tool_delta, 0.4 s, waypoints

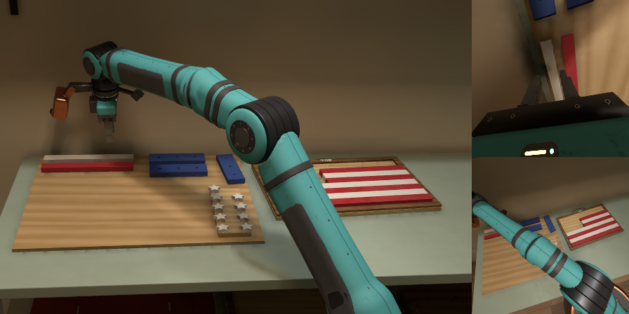R -310 723 1643, 1 98 20, 13 19 -97, 37. Camera 823, 2 43 90, 100 -5 0

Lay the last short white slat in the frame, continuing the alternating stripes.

R440501545501500500500
